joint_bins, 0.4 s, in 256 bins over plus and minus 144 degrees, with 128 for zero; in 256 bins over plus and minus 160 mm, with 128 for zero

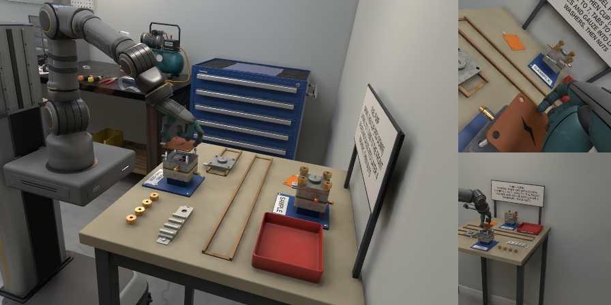R joints 29 -5 9 111 23 43 -31, 463 -77 114, -2 7 -100, 100 1 -2, 39, tips 13 4 96, 13 76 95, 5 37 56. Torso joints 424. Base. Camera 760 -773 420, -22 89 -39, 96 28 9

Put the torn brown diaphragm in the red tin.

128 128 128 128 128 128 128 78 128 128 128 128 128 128 128 128 128 128 128 128 128
